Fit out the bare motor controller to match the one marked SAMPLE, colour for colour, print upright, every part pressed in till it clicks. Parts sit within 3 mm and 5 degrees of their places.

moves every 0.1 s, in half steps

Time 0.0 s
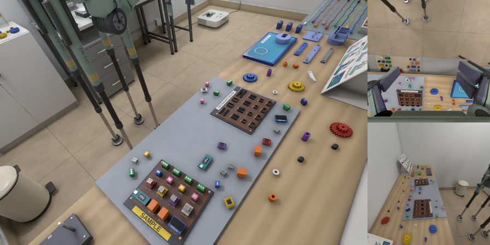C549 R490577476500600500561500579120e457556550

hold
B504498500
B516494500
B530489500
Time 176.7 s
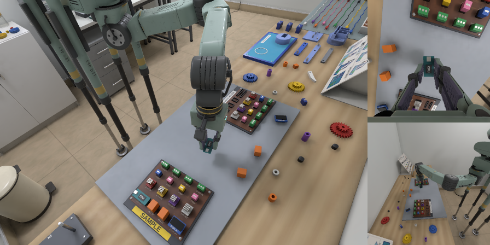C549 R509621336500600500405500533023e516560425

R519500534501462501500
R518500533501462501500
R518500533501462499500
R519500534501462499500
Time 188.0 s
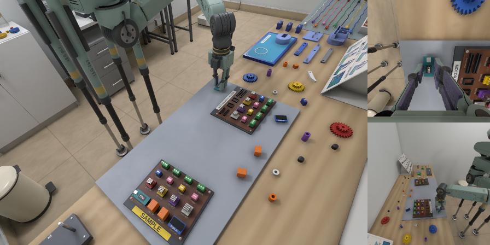C549 R526633420500600500576500435023e495553502

hold
R500500500500500500513
hold
hold
hold
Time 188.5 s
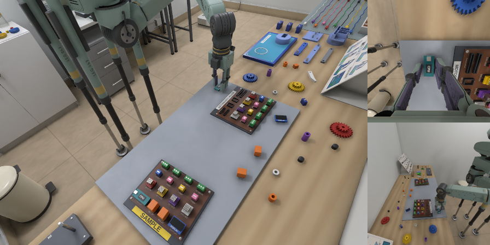C549 R526633420500600500576500435035e495553502

hold
R499498501
R499494501
R500488503
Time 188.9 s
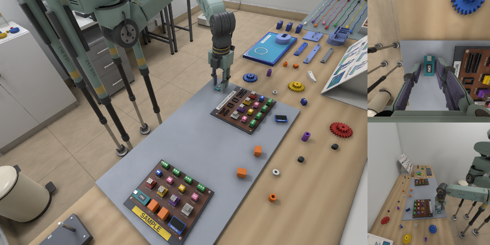C549 R526633420500600500576500435036e495553502

R500484503
R500482500
R499482499
R500484500
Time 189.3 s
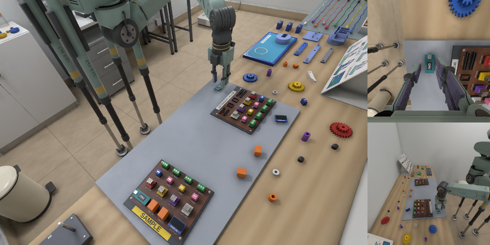C549 R526629420500600500576500435036e494551503

R500488500
R500492500
hold
hold
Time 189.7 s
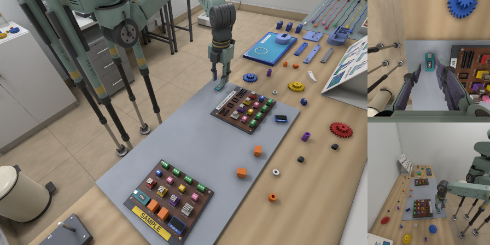C549 R526627420500600500576500435036e493550503

hold
hold
R503512500
R504524499
R503528497
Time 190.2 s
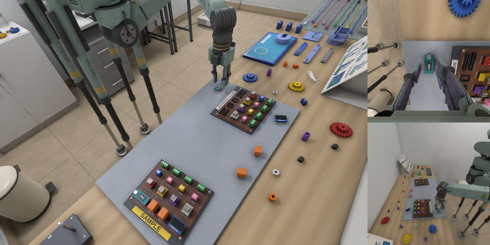C549 R526631420500600500576500435036e494551502

R501526499
R500516500
R500508500
hold
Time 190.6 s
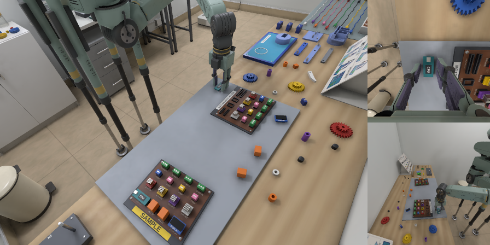C549 R526634420500600500576500435036e495553502

hold
R500500500499500499477
hold
hold
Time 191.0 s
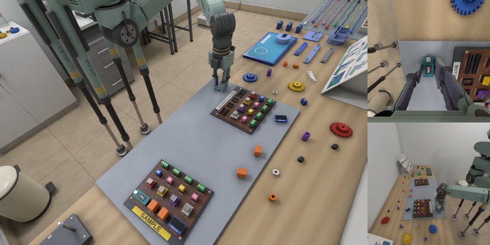C549 R526634420500600500576499436025e495553502

hold
hold
hold
hold
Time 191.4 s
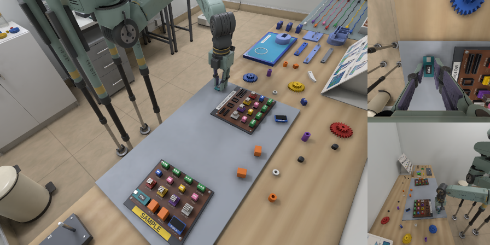C549 R526634420500600500576499435023e495553502

hold
hold
hold
R501488499
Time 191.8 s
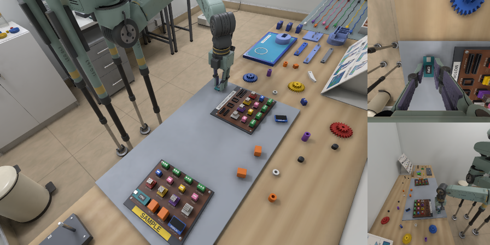C549 R526634420500600500576500435023e495553502

R507474496
R523462484
R545454469
R565458455501500501500
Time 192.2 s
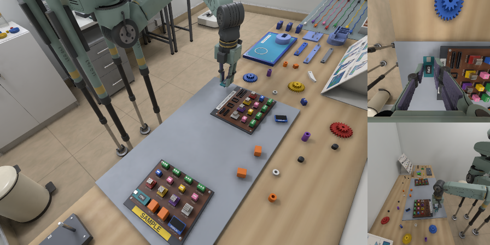C549 R534625415500600500576500435023e497550498

R576468447
R568488452
R549506467
R529512481
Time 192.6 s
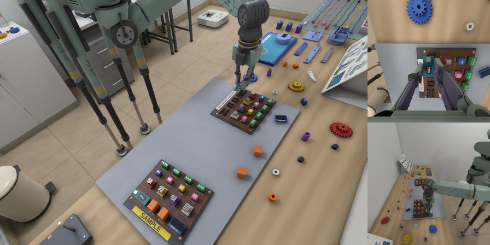C549 R546622407499600500576501436023e505551486

R510512493
hold
hold
hold
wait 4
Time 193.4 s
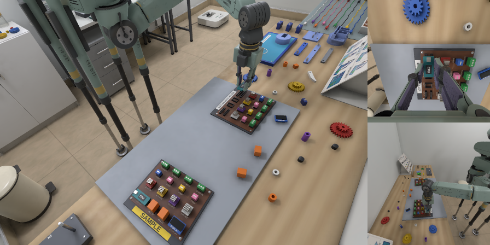C549 R547624406500600500576500435023e506552485

R500514500
R500524500
R501524499
R500520500
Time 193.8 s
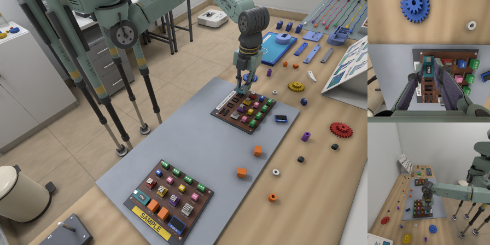C549 R547628406500600500576500435023e507554485

R500518500
R500516500
R500516500
R500518500e503516503
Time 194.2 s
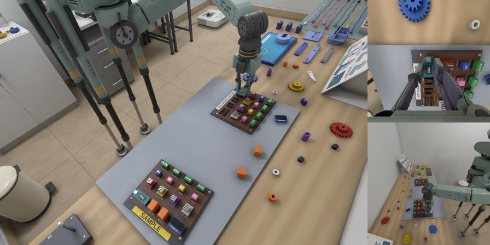C549 R547630406500600500576500435023e507555485

R500524500
R500526500
R500522500
R500520500
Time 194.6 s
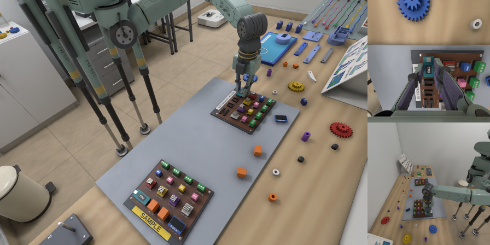C549 R547631406500600500576500436023e508556485

R500512500
R500502500
hold
R500500500
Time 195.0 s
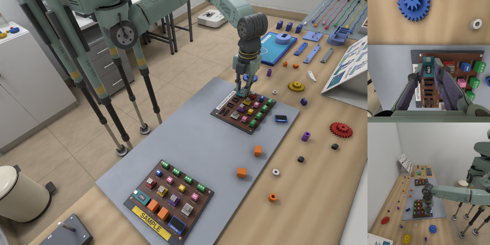C549 R547631406500600500576500436023e507556485

hold
hold
R500500500500500500510
R500500500500500500506
hold
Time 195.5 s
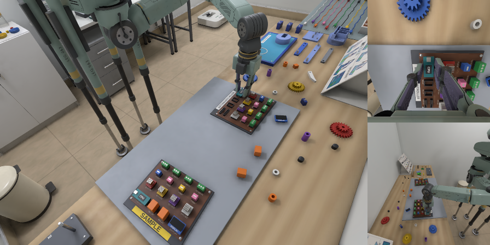C549 R547631406500600500576500436029e507556485

hold
R500496500
R500486500
R503476497
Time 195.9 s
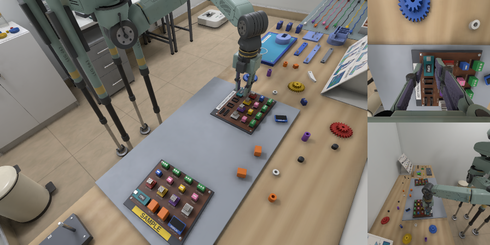C549 R547629406500600500576500436029e507555485

R506466492500498500500
R516468479500492500523
R531476460500482500500
R545486440500474500500
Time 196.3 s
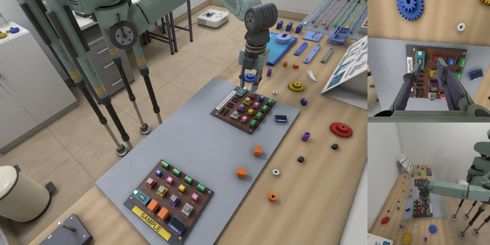C549 R552623399500600500582500443041e509553480

R556494428500470500500
R560500424500468500500
R561502419500466500500
R559502422500466497500
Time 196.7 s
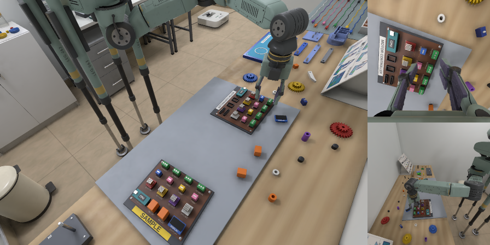C549 R566623382499600500594501465052e516555460

R558502425500468497500
R550504436499472499500
R535510453499480499500
R522512474500488497500
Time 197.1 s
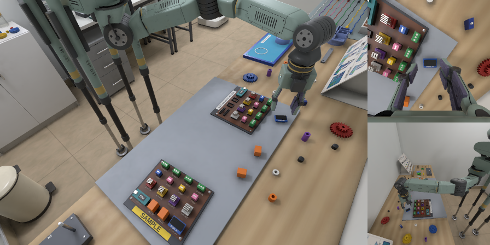C549 R575624370499600500599501483052e518560440

R510512490
R504508499
hold
hold
R500500500
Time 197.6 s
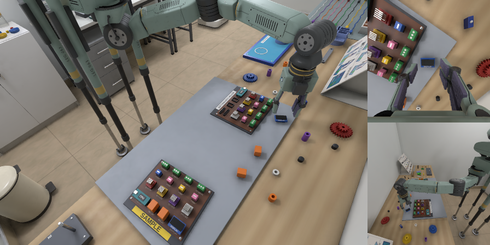C549 R576625369500600500599500484052e518561439

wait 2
R497508497
R494516497
R496524498
R500526500
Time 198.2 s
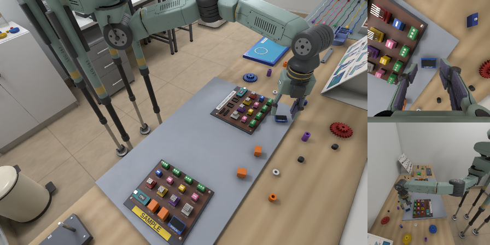C549 R575628369500600500599500484052e518562439

R500524500
R499522499
R500516500
R500510500
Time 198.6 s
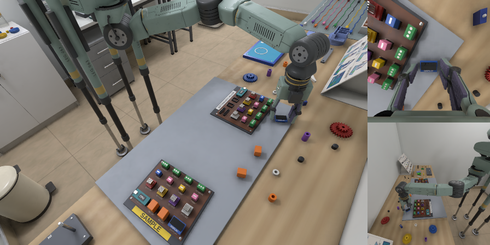C549 R575633369500600500599500484052e519564439

R500504500
R500502500
R500500500500500500477
R500500500
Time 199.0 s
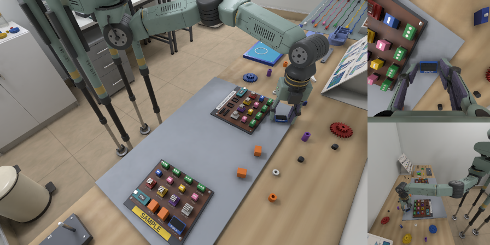C549 R575634369500600500599500484052e519564439

hold
hold
hold
hold
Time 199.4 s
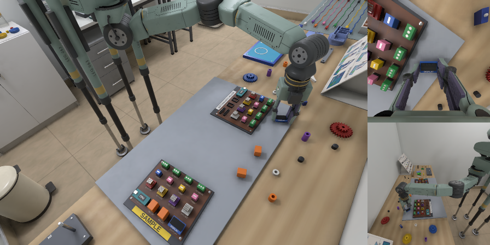C549 R575634369500600500599500484039e519564439

hold
hold
hold
hold
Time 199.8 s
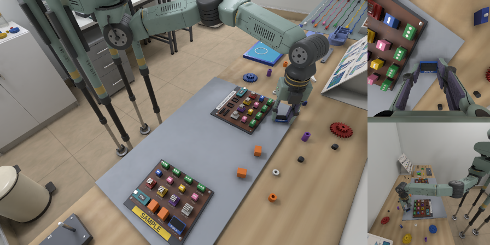C549 R575634369500600500599500484039e519564439

R500490500
R500476500
R500462500
R499454501500502500500
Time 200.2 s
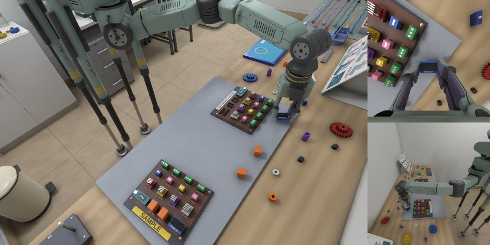C549 R575629369500600500599500484039e519562439

R496456501500508500500
R489464503500514500500
R480478505501522501500
R476494506501530501500
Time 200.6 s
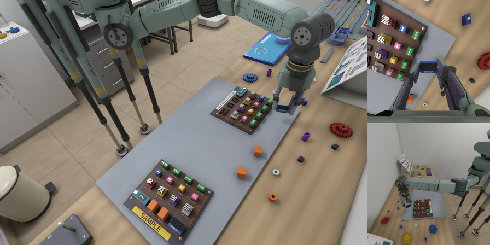C549 R572621369500600500596500473039e518558441

R473500506500536500500
R472500508500538500500
R470498509500536500500
R470500509499536501500
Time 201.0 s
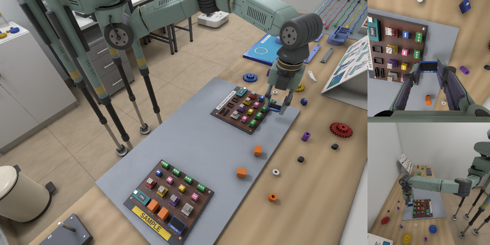C549 R566621371501600500585499448039e517556447

R472500508500536503500
R470500506501536501500
R470500506500538500500
R472500508500536500500
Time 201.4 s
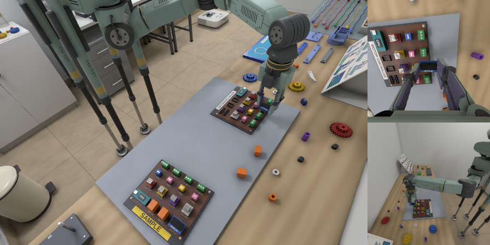C549 R560621372500600500570500428038e517556452

R472500508500536500500
R470500509500538500500
R470500506500536503500
R472500508501536501500e500508520
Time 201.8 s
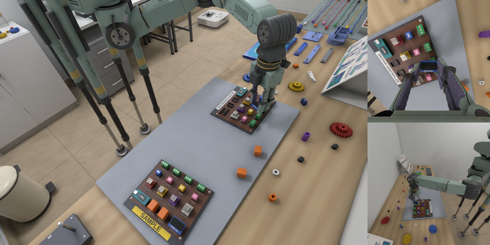C549 R554621374501600500546500411038e516555457

R472500508500536500500
R472500508500536500500
R472500508500536500500
R470500506500536500500
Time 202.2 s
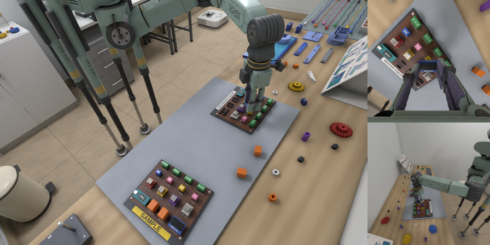C549 R546621376501600500516500401038e516556461

R472500508501536501500
R470500509501536501500
R470500509499536501500
R472500508499538501500
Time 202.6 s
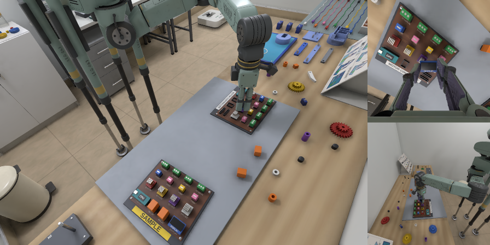C549 R540621378500600500488500401038e515557465

R470500506500536500500
R470500506501536501500
R472500508501536501500
R472500508500536500500
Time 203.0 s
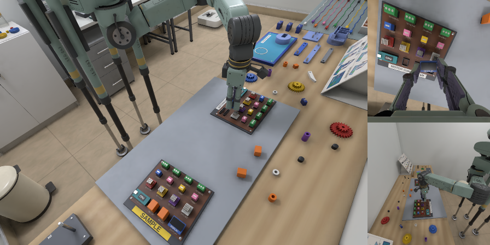C549 R533621379500600500461500408038e515557467

R472500508500536500500
R472500508500534500500
R477506505500528500500
R486510502500518500500
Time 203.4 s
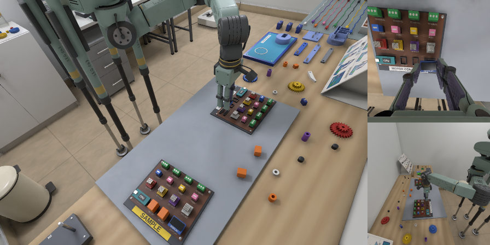C549 R527622381501600500439500421038e514558470

R493512501501510501500
R497512500
hold
R500502500500500500493
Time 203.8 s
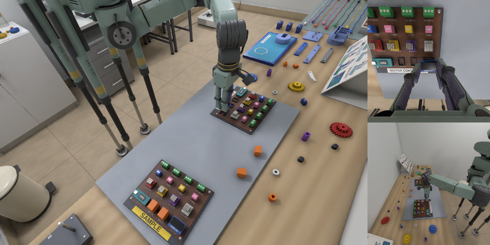C549 R526624381500600500436500423035e514559470

R500500500500500500504
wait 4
R498512504
R497524506
R496526504
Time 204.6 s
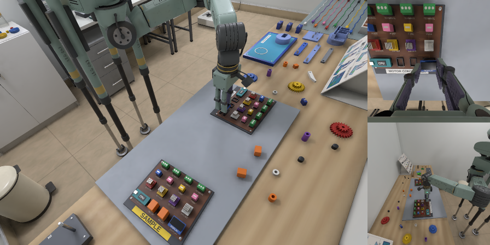C549 R526627382500600500436500423035e515560470

R499520501
R500516500
R500516500
R500522500500498500500
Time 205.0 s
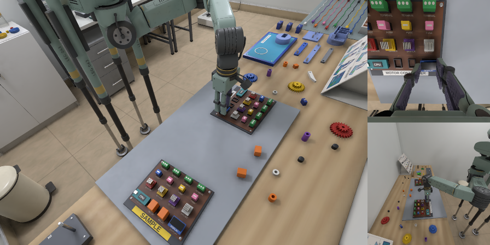C549 R526629382500600500436500423035e515561471

R500528500
R500534500
R500540500
hold
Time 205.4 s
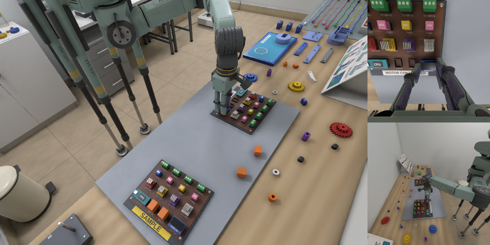C549 R526629382501600500436500423035e515562471

hold
R500530500
R500522500
R500520500
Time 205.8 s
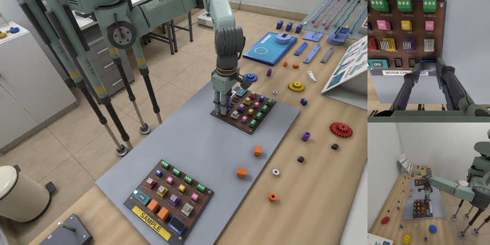C549 R526629382501600500436500423035e515561471

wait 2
R500508500
R500496500
R501480499
R501466499500502500500
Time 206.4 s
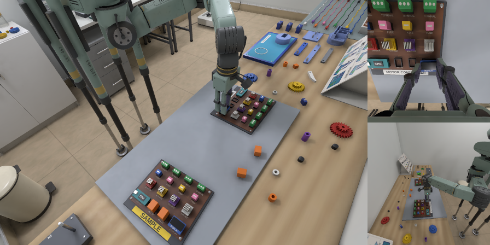C549 R526627382500600500436500423035e514560471

R501476499
R503492500
hold
hold
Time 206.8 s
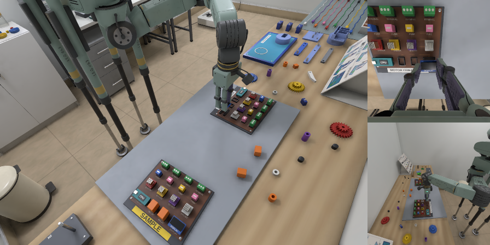C549 R526624381500600500436500423035e514559471

hold
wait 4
R496494496
R489490488
R475490471
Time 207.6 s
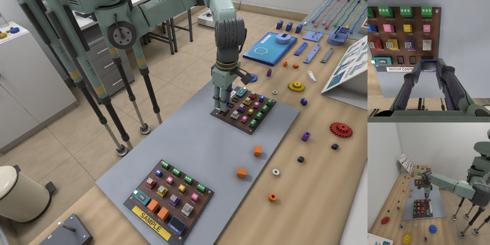C549 R525623380500600500436500423035e514558470

R460494455
R449508444e514508448
R446526441e514514445
R456536454
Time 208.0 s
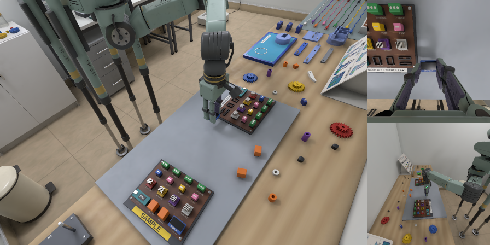C549 R514626368500600500436500423035e517559459

R471536470
R485530484
R494522494
R499510499
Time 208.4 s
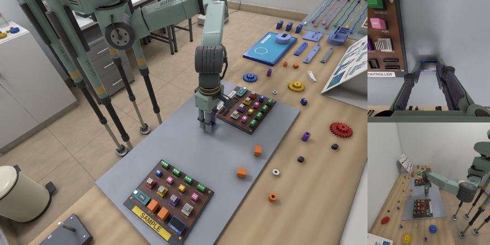C549 R511631365500600500436500423035e518561454

hold
hold
R500502500
R500504500
R500506500
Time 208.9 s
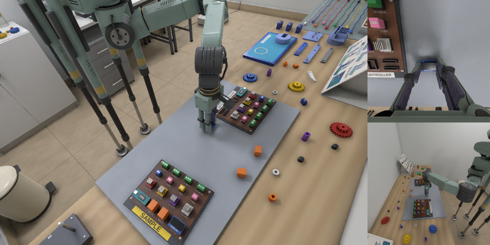C549 R511632365500600500436500423035e518562454

R500508500
R500508500
R500500500
hold
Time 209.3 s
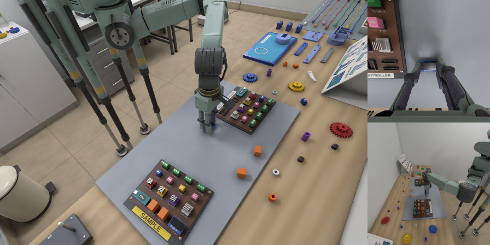C549 R511633365500600500436500423035e518562454

hold
hold
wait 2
R500500500500500500513
hold
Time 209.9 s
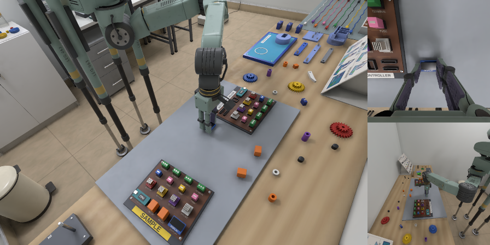C549 R511632365500600500436500423038e518562454

hold
hold
hold
R500496500
